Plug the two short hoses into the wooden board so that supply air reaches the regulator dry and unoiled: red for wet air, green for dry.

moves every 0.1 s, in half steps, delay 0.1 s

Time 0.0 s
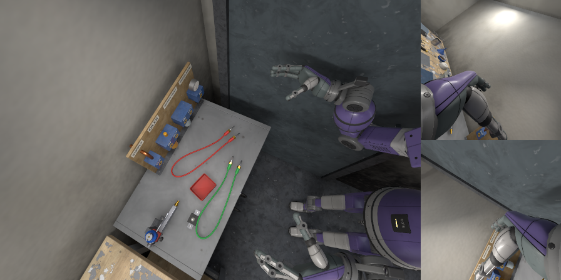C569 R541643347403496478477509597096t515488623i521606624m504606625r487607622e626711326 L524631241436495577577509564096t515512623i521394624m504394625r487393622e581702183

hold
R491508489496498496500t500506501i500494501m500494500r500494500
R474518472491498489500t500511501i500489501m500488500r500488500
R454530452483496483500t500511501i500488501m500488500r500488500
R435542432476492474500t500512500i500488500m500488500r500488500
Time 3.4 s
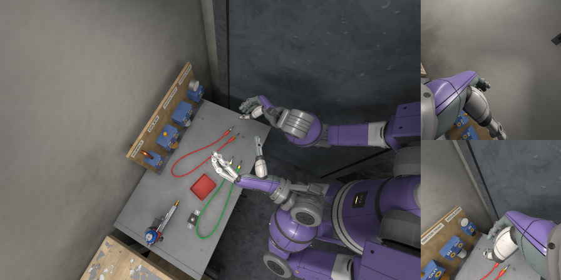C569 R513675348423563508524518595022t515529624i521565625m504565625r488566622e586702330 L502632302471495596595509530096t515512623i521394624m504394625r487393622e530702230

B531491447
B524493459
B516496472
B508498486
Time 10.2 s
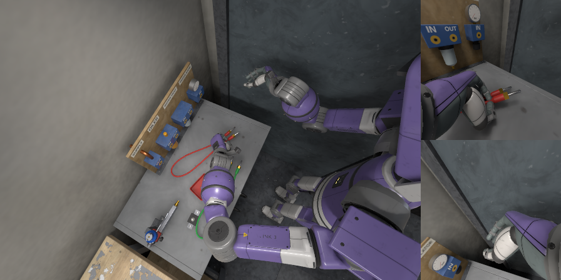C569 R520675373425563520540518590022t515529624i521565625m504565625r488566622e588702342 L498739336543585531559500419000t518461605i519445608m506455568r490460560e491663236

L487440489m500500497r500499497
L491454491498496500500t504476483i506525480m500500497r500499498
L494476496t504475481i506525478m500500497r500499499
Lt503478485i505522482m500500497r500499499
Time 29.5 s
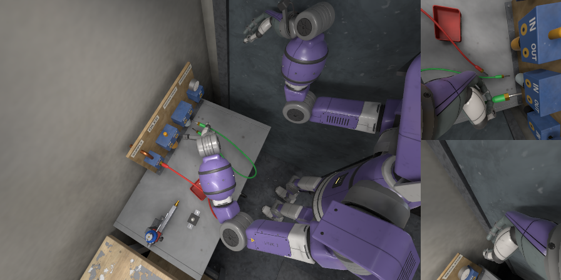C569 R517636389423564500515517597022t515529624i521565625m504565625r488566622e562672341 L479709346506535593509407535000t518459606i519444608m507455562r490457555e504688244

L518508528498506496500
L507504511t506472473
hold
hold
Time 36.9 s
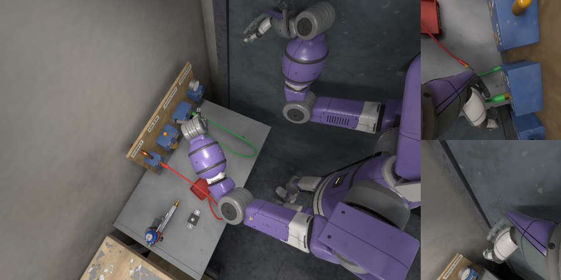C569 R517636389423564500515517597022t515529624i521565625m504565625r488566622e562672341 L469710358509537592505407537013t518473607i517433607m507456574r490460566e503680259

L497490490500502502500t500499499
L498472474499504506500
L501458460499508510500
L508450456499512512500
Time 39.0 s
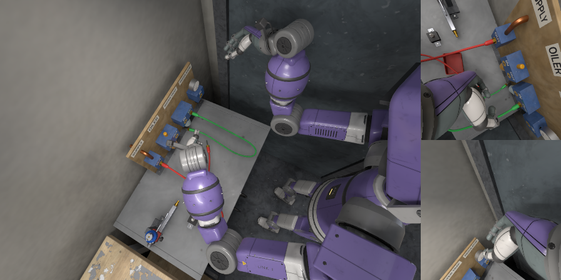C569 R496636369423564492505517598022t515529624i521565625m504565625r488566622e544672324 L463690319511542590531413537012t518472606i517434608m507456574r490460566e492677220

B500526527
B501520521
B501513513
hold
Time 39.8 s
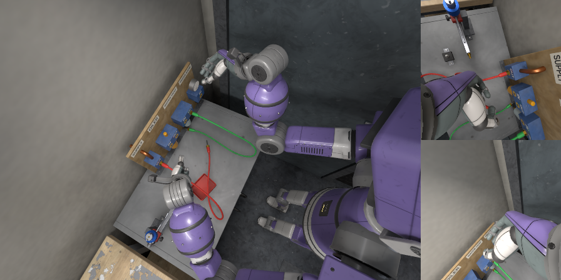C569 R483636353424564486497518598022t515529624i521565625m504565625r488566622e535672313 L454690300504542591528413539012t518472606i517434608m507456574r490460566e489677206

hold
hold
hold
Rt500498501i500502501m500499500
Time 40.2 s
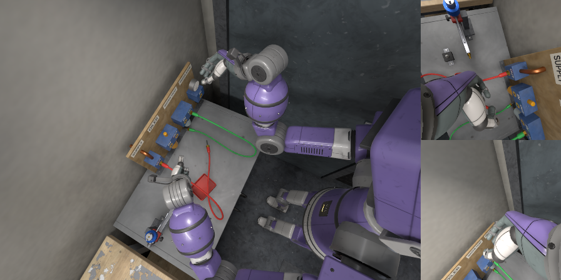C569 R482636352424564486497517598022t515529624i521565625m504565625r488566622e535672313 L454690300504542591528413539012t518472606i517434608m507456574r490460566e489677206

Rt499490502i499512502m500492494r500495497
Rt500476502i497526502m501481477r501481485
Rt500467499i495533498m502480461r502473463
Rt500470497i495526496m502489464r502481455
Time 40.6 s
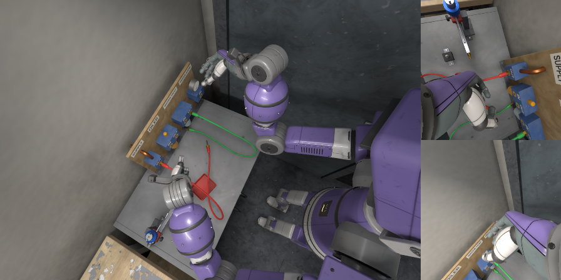C569 R482636352424564486497517598034t515518626i520579628m504555616r488558616e535672313 L453690300504542591528413539012t518472606i517434608m507456574r490460566e489677206

Rt500482497i497514496m501499476r501494467
Rm500500488r500501482
hold
Rm500499497r500501496
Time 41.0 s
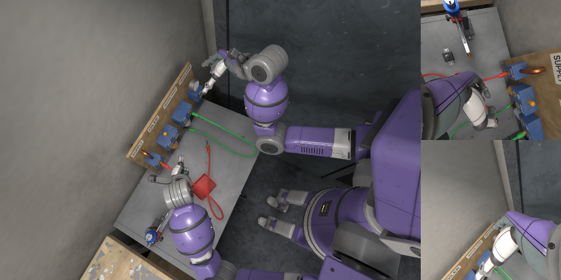C569 R482636352424564486497517598070t515489623i515604624m506544576r490539568e535672313 L453690300504542591528413539012t518472606i517434608m507456574r490460566e489677206

R498514496t500506501i500494501e508514503
R495540490502504496500t500512501i500489501e521538510
R491572483502506494500t500514500i500489500e539564519
R488600475503508492500t500512496i500493498e558582529
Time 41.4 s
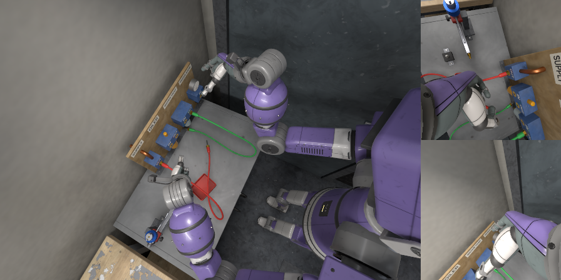C569 R481642351425565489499516599056t515497624i515594627m506543574r490540566e540680315 L453690300504542591528413539012t518472606i517434608m507456574r490460566e489677206

R486616471505508492500t500511490i500492490e569582534
R487624467505508492500t501512484i501488483e567576516
R487628467503510490500t501509487i501490485e555570485
R485620465503510490500t501510492i501491492e547558466
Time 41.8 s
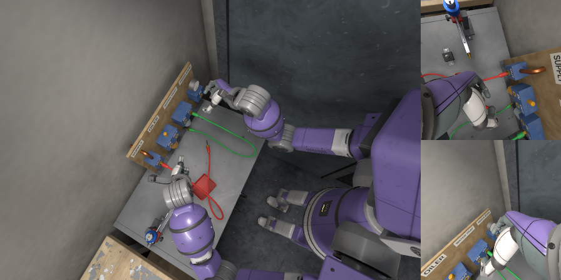C569 R479669344429570496507513599032t516514612i516579612m506543574r490540566e554697318 L454690300504542591528413540012t518472606i517434608m507456574r490460566e489678206

R483616462505510490500t501510497i501490498e544544482
R485616465507512489500t501506499e537532489
R485620467505514486500t501507499i501494499e528528478
R481614462505512486500t500501499e516518477
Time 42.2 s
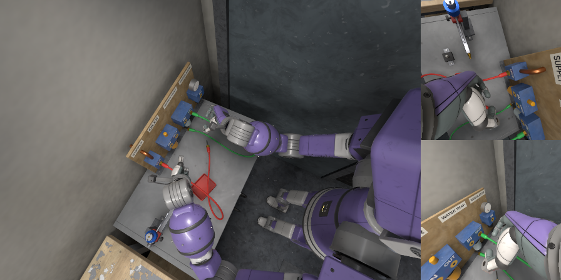C569 R475695337435576505517508598017t517524607i517569608m506543574r490540566e562705313 L454690300504542591528413540012t518472606i517434608m507456574r490460566e489677206

R479616466507512487500t500509496i502487494m500500498r500500498e507508487
R476616478507514487500t500497500i500498500m500501500r501500500e495498494
R469610505505512488500t500501501m500500501r500500501e486488505
R462592541t501508498i501494498m500500499r500500499e483484515
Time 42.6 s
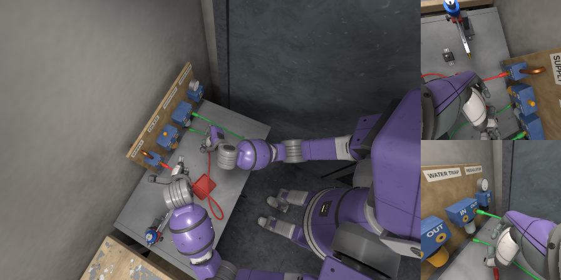C569 R471718331443581514526501597008t517529604i518560605m506543573r490540565e562706311 L454689300504542591528413539012t518472606i517434608m507456574r490460566e489677206

R463572559t500500501i500502501m500500501r500500501
R469548554t500499501
R481524535t500496502r500500501
R491508515
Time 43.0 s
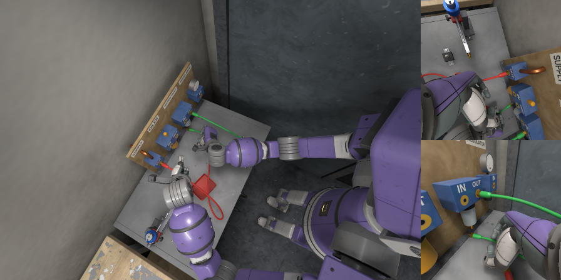C569 R464735342445582517529500596010t517529606i518564607m506543574r490540566e557702314 L453690300504542591528413540012t518472606i517434608m507456574r490460566e489677206

hold
hold
hold
R491508517500500498500
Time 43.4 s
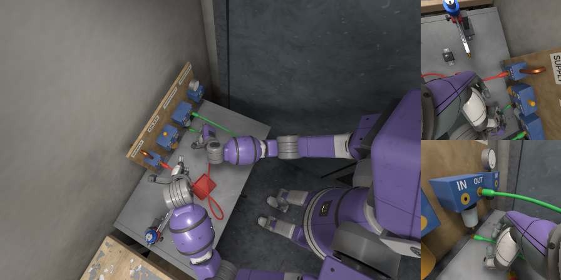C569 R463736343445582516528500596011t518529607i518565608m506544575r490540566e557702314 L453690300504542591528413539012t518472606i517434608m507456574r490460566e489677206

R481518535498500496500
R477522538499498494500
R479524536499498494500e471466514
R486526527498500496500e477470516
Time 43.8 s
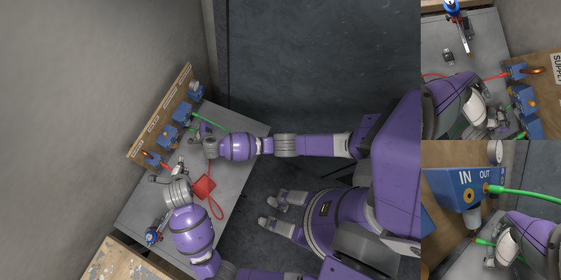C569 R459741351448584515528500596011t518529607i518565608m506544575r490540566e552696316 L453690300504542591528413540012t518472606i517434608m507456574r490460566e489677206

R495524516t500503500i500497500e485482507
R500528504t500505500i500495500e492494499
R498522500i500495500e494496499
R500518500t500503500i501495500e496498500
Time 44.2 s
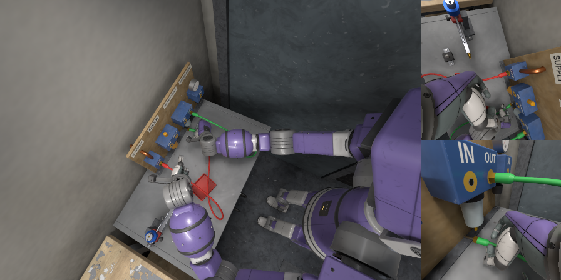C569 R458746353449585515528500596005t518533607i518561608m506544575r490540566e549693316 L454690300504542591528413540012t518472606i517434608m507456574r490460566e489677206

Ri501495500
Rt500501500i501495500
Rt499502500i500495500
Rt499503500i500495500
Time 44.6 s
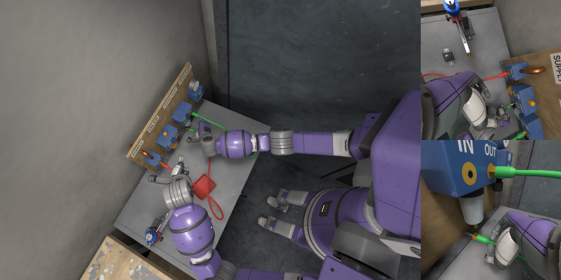C569 R458747353449585515528500596000t518535606i519555608m506544575r490540566e549693316 L454690300504542591528413539012t518472606i517434608m507456574r490460566e489677206

Rt499503500i500495500
Rt500504500i501495499
Rt499502499i500499499
Rt501514491i503486490m500500498r500500498
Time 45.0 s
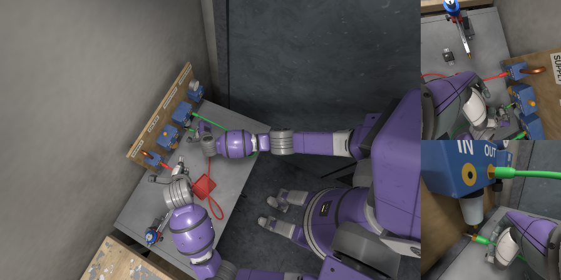C569 R458747353449585515528500596000t518535607i519554609m506543575r490540566e549693317 L454690300504542591528413539012t518472606i517434608m507456574r490460566e489677206

Rt503526481i506476479m500500497r500500497
Rt505532472i508471470m500500497r500500497
R502492498t505532473i508471471m500500497r500500497
R502476498i508471472m500500497r500500497
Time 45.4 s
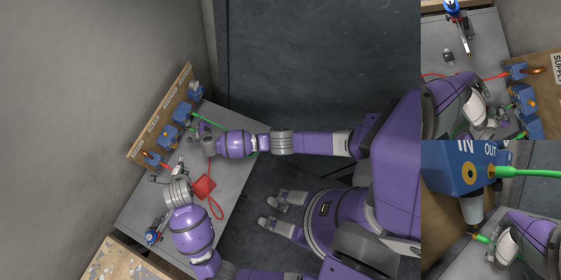C569 R458747353449585515528500596000t518537606i519554607m506544572r490540563e549693316 L453690300504542591528413539012t518472606i517434608m507456574r490460566e489678206

R511462493t504527478i507472476m500500497r500500497
R523460484t504524482i506474480m500500497r500500497
R536460477500502502500t503520485i505477483m500500497r500501497
R547456472500502504500t503520486i505477484m500500497r500501497
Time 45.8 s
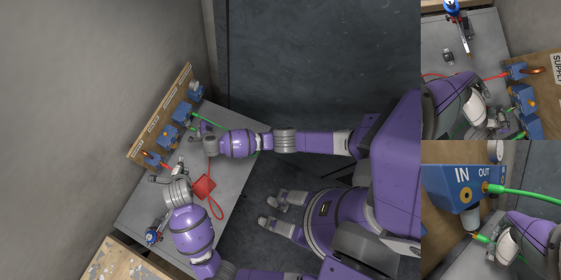C569 R463738349449584515528500596000t518538606i519555608m506544567r490541559e556698319 L453690300504542591528413539012t518472606i517434608m507456574r490460566e489677206

R553456468498502504500t504523482i506475480m500500497r500501497
R555456466498502502500t504527478i507473476m500500497r500501498e539524511
R547462470500502502500t505530475i508471473m500501498r500501499e529516508
R536470475500502502500t506531471i509469469r500501500
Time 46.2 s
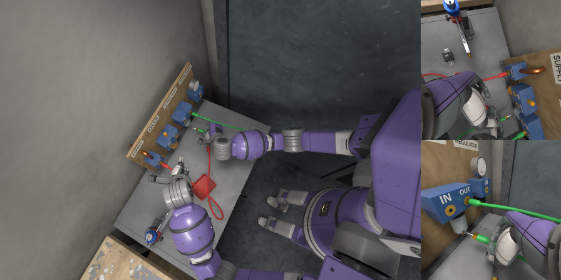C569 R474728342447583515530502596000t518538607i519554608m506544563r490542556e565704322 L453689300504542591528413539012t518472606i517434608m507456574r490460566e489677205

R521482484m500501499
hold
Rt506530472i509469470
hold
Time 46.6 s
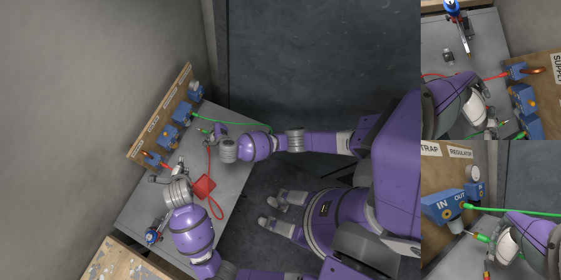C569 R477726340446583515530502595000t518539606i519555608m506545563r490543556e566705322 L453690300504542591528413539012t518472606i517434608m507456574r490460566e489677206

hold
Rt506530473
R500498500
R500476498498506506500
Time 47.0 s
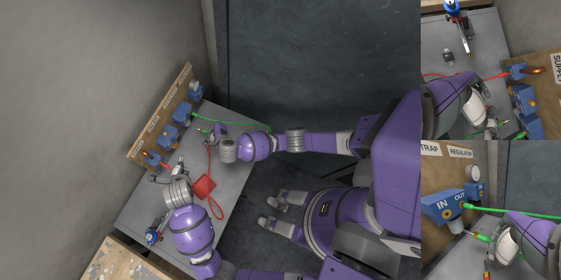C569 R476726340446583515530502595000t518540606i519556608m506545563r490543556e566705322 L453690300504542591528413539012t518472606i517434608m507456574r490460566e489677206

R502446494495512512500
R504422494494516520500
R508406501492518523500e484488503
R520410524484518519500e489486517
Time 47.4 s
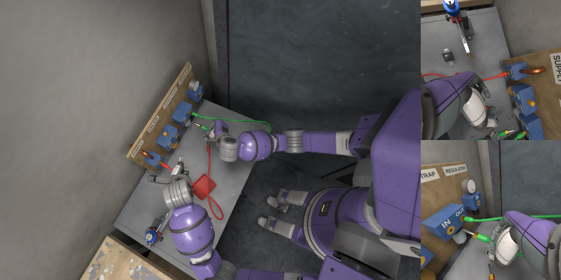C569 R477710340437576518539511591000t518540606i519556608m506545563r490543556e563703321 L453690300504542591528413539012t518472606i517434608m507456574r490460566e489677206

R532424553479514514500e498486528
R542444574475510510500e511490535
R547466586471506506500e519490540
R541496582472500494500t505527476i508469474r500501499e521490540
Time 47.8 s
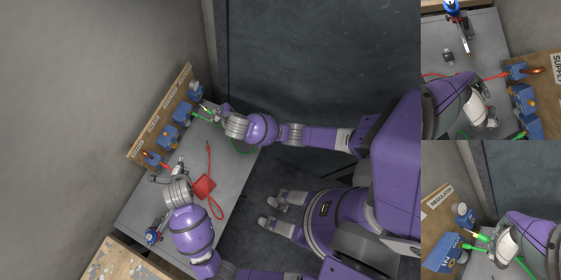C569 R485697354432573509545531584000t518541606i519556608m506545563r490543556e565701328 L453689300504542591528413539012t518472606i517434608m507456574r490460566e489677206

R531522567477492484500t504524480i507471478m500501498r500501498
R520542552482486480500t504520484i506474482
R513554539484484479500t503517488i505477486m500501498r500501498
R510554529486486481500r499500500
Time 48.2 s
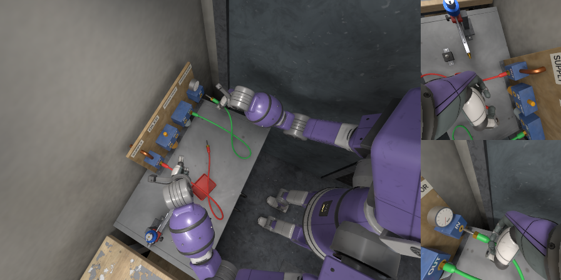C569 R491704365441581493543538582000t518539606i519555608m506546561r490544554e568699333 L453690300504542591528413539012t518472606i517434608m507456574r490460566e489677205

R506542523489488485500t503523483i506476481m500499501r500500501
R503524512495494492500t504526479i507474477m500499502
R502508504t504527478i507474476
R500502500t504524483i506477481m500501500
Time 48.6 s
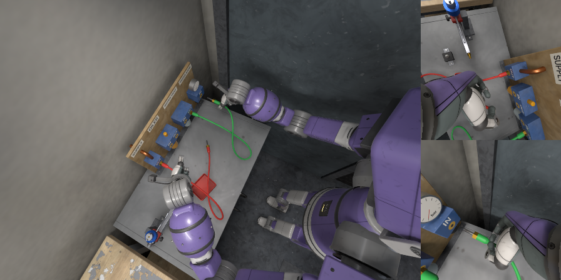C569 R492712368450585484541540582000t518538607i519553609m506545562r490544555e569698336 L453690300504542591528413539012t518472606i517434608m507456574r490460566e489677206

Rt503520487i505480485r500500499
Rt502517489i504482487
Rm500499500r500500501
Rm500499501
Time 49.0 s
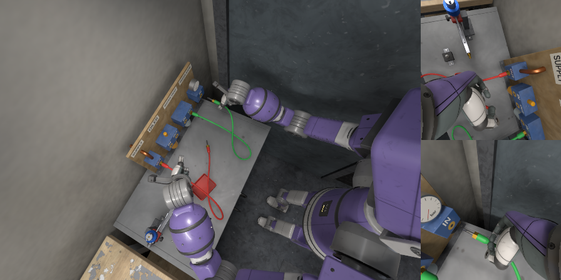C569 R492712368449585484541540582000t518537607i519553609m506546561r490544554e569698336 L453690300504542591528413539012t518472606i517434608m507456574r490460566e489677206

R490500503
R475502508
R471502512
R475502512t502519487i504481486
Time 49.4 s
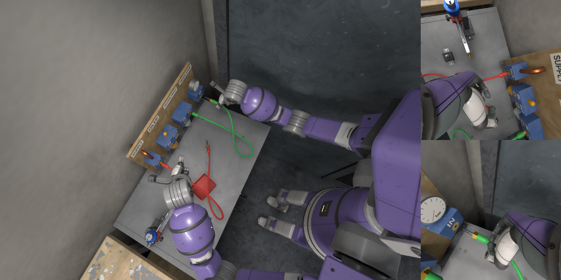C569 R489712369450585484541540582000t518537607i519553609m507545562r490544556e567697336 L454690300504542591528413539012t518472606i517434608m507456574r490460566e489677206

R479500512500498500500t503520486i505480484
R481498512t502518488i504482487
R483498513500496500500
R487498515500490498500
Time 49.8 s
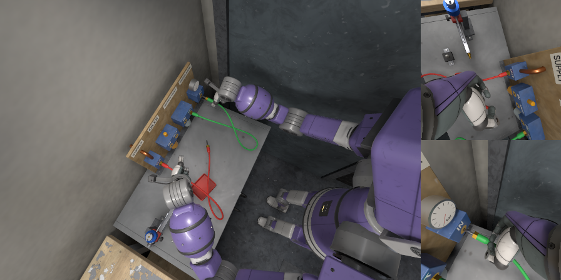C569 R483712372450585483540540583000t518537607i519553609m507545562r490544556e562693336 L454690300504542591528413539012t518472606i517434608m507456574r490460566e489677206

R489498515498488498500
R489498515498490498500t502519488i504481486
R483498515t503522484i505478482
R477500514t504526481i506475479r500499500
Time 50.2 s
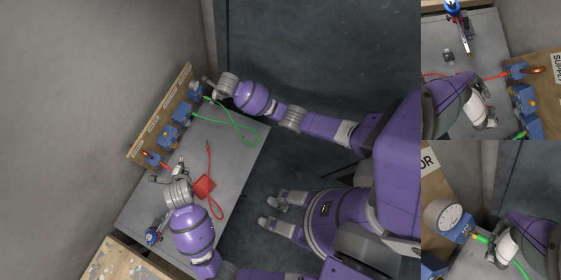C569 R482712375453586479535540585000t518537607i519553609m507545562r490544556e560689338 L454689300504542591528413539012t518472606i517434608m507456574r490460566e489677206

R473498514502500502500t504528478i507473476
R469498515t505530474i508472472
R475500514t506532471i509470469
hold
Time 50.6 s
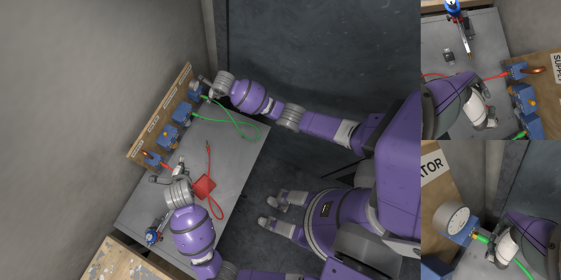C569 R479712376453586479534540585000t518538606i519554608m507545562r490543556e558687338 L454689300504542591528413539012t518472606i517434608m507456574r490460566e489677206

hold
R485498511
hold
R487498511
R489498509
R495498508
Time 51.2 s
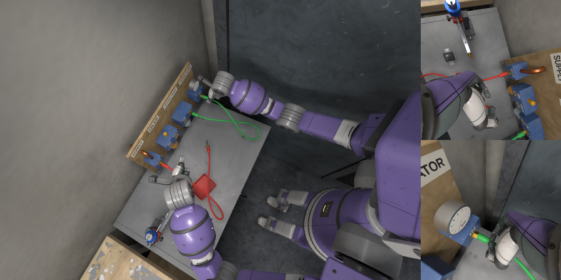C569 R479712376453586479534540585000t518539606i519555608m507545562r490543556e558687338 L454689300504542591528413539012t518472606i517434608m507456574r490460566e489677206

R500498504
R504498502
R506498501
hold
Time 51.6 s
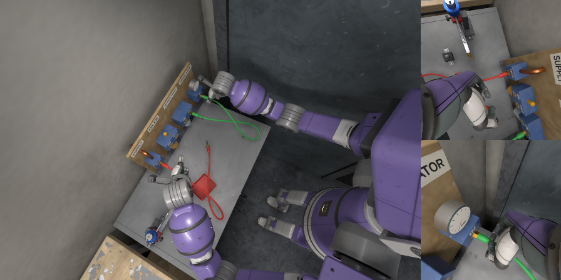C569 R479712376452585479534540585000t518539606i519555608m506545562r490543556e559688338 L453690300504542591528413539012t518472606i517434608m507456574r490460566e489677206

hold
R504498502i508469472
R502498504t505525479i507473477m500499502r500500502
Rt501509493i502490492m500498507r500499505
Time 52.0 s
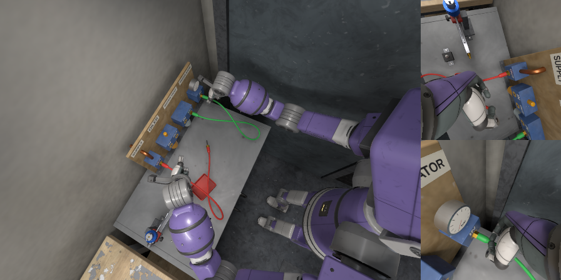C569 R479712376453586479534540585000t518539606i519555608m507545563r490543556e559688338 L453690300504542591528413539012t518472606i517434608m507456574r490460566e489677206

Rt500493501i499507499m500500508r500497509
Rt499489500i498512499m500501507
Rt498488501i496513500m500500506r500499505
R502500502t499493500i498507501
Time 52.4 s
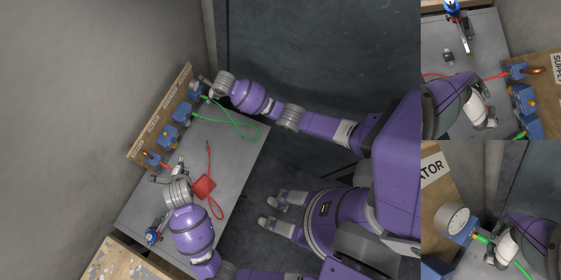C569 R479712376452585479534540585011t518529606i518565607m507544572r490540565e559688338 L453690300504542591528413539012t518472606i517434608m507456574r490460566e489677206

Rt500499500i499501501
hold
hold
R502500500
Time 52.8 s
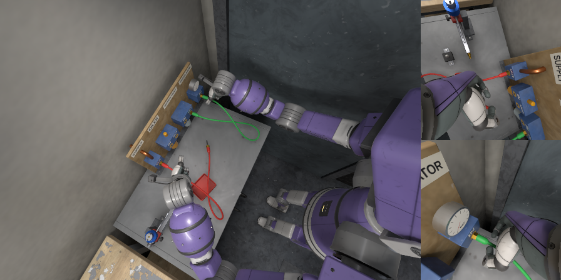C569 R479712377452585479534540585012t518528606i517566608m507544574r490540566e559688338 L453690300504542591528413539012t518472606i517434608m507456574r490460566e489677206

hold
hold
hold
R508478501e503492512 L508500505495508510500
R516456503 L515502511490516521500
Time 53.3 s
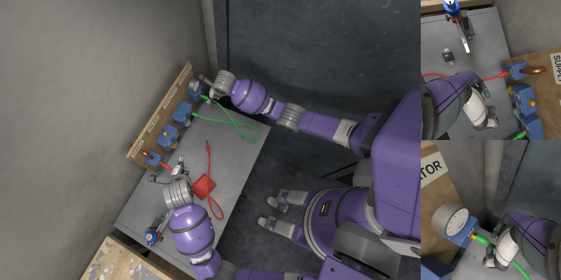C569 R480711376453585479534540585012t518528606i517566608m507544574r490540566e560688339 L454690300504543590529413540012t518472606i517434608m507456574r490460566e489677206

R520444506 L525502516485524533500
R520446502502500498500 L529504518483528537500
R516454497506500495500 L523502516486522529500
R510464495511500493500 L515502511490516521500
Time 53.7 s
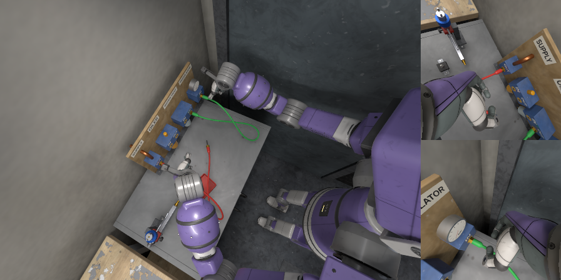C569 R483701377453586480535539585012t518528606i517566608m507544574r490540566e560685341 L458691303508552585553426541012t518472606i517434608m507456574r490460566e489676207

R509470493513500491500 L509500509493512515500
R509472493513500491500 L509500507495510514500
R503464490514498495500e506474527 L511500507495510514500
R505466490515498493500e530438571 L511500507493510513500
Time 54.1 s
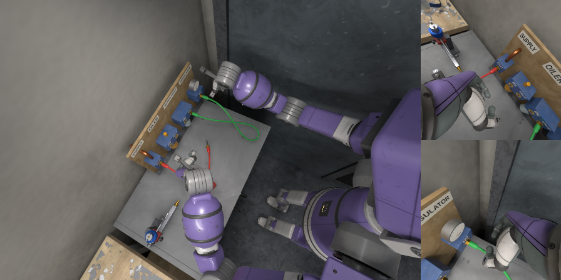C569 R486694376458590488537529588012t518528606i517566608m507544574r490540566e559683342 L461691305509559581567436539012t518472606i517434608m507456574r490460566e488675208

R513462491515500489500e535410583 L513498509491514517500
R517450491517500487500e526388570 L517500513490518523500
R515438487517500487500e516378551 L519498514488518525500
R513424489515502489500e509374535 L521502512486522529500
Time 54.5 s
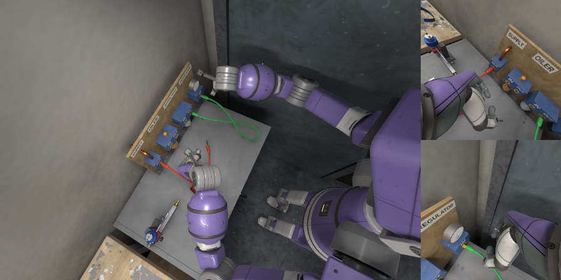C569 R488683374465594502538512592012t518528606i517566608m507544574r490540566e565659359 L465691307508566575580451534012t518472606i517434608m507456574r490460566e487674210

R509408493e502380518 L525512516483528537500
R511390493496500500500e509388509 L529528518483530541500
R519390490487498507500e520406506 L531558519483528537500
R531408485479498512500e537430513 L525586516486522529500
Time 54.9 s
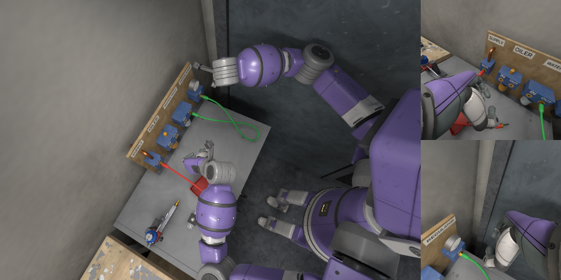C569 R490665372468595506539507592012t518528606i517566608m507544574r490540566e566640362 L469695310504575566594476523012t518472606i517434608m507456574r490460566e487673211

R542436481466500517500e556456523 L519608512490516519500
R544458482464500519500e564474525 L513618509495512514500
R535472485470500518500e557482519 L509614507497508512500
R523486490481500510500e539488511 L508602503495506510500
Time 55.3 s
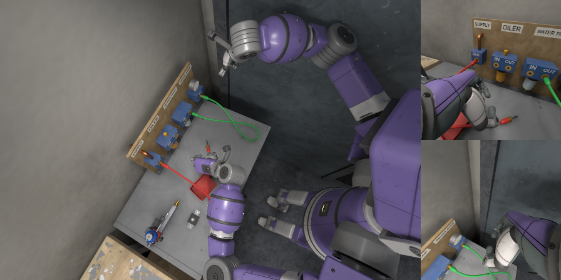C569 R499649367455588484536533587012t518528606i517566608m507544574r490540566e580628367 L474720313498581559599495510012t518472606i517434608m507456574r490460566e493684212

R508494497 L506574502497506508500
L504548502
R500500500 L500518500500500502500
hold
